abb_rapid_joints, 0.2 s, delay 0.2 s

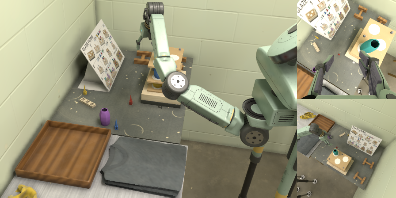R joints 17 108 61 62 90 100 -8, 627 -519 366, 10 -40 -91, -97 -26 1, 71. Torso joints 620. Base. Camera 758 1012 1158, -8 -80 -59, -100 8 3
MoveAbsJ [17.0,108.4,60.9,61.6,89.7,99.7,-8.5], vmax, fine, tool0;
g_MoveTo 70.9;
Set_torso [619.7];
Set_base [0.0,0.0,0.0];

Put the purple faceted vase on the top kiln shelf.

MoveAbsJ [10.0,104.2,64.4,61.5,90.6,100.9,-5.9], vmax, fine, tool0;
